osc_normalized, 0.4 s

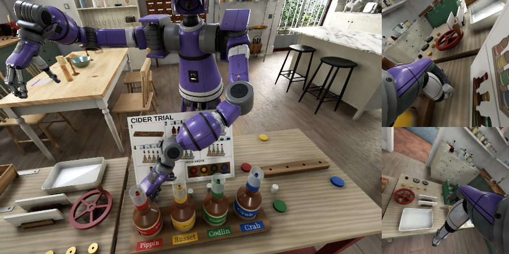R 516 -395 410, 0 0 -100, 100 -6 0, 96, tips 15 -12 123, 21 106 124, 4 106 125, -13 107 122. L 586 -3 32, 0 0 -100, -85 53 0, 15, tips 15 -31 124, 24 -60 126, 6 -62 125, -10 -40 65. Base. Camera 871 262 643, -74 -26 -62, -30 95 -4

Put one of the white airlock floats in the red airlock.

[0.000, 0.000, 0.000, 0.000, 0.000, 0.000, -1.00, 0.000, 0.000, 0.000, 0.000, 0.000, 0.000, 0.000, 0.000, 0.000, 0.000, 0.000, 0.000, -0.001, 0.000, 0.064, 0.000, 0.000, 0.000, 0.99, 0.000, 0.000, 0.000, 0.000, 0.000, 0.000, 0.000, 0.008, -0.003, 0.000, 0.000, -0.023, 0.000, 0.000, 0.000]
